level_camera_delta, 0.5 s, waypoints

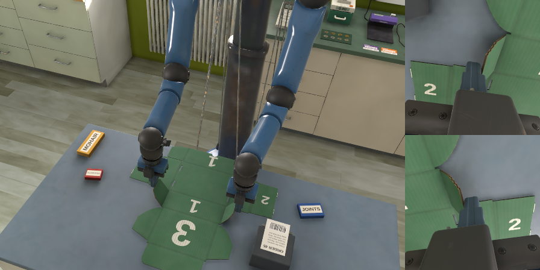R -132 1074 825, 0 100 0, -95 0 31, 0. L 167 1075 728, 0 100 0, -95 0 31, 0. Base. Camera 1133, 3 71 71, 100 -4 0

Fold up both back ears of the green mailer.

R562519480500500500501 L438519521500500500500 B500500500
